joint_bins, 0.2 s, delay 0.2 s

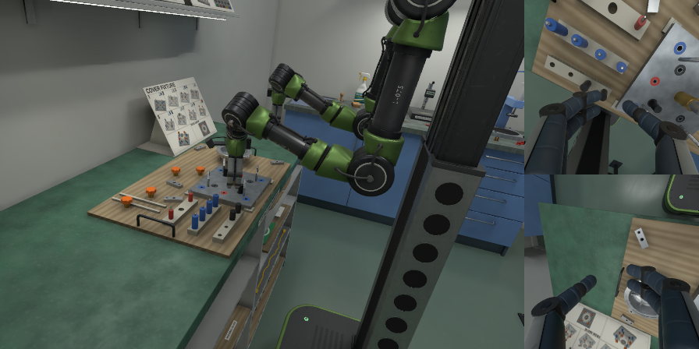R joints -3 -2 117 -58 -93 -117, 468 -338 204, 9 -33 -94, -24 91 -34, 42, tips 0 -30 145, 12 29 147, -12 29 147. L joints -1 -5 114 35 -89 122, 448 152 128, -1 1 -100, 43 -90 -1, 29, tips 0 24 145, 12 -23 147, -12 -23 146. Torso joints 774. Base. Camera 142 983 560, 23 -88 -41, -94 -31 12

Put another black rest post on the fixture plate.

128 128 128 128 128 128 85 128 128 128 128 128 128 128 128 128 132 125 120 129 136 121 59 128 128 128 128 128 128 128 128 128 128 128 128 128
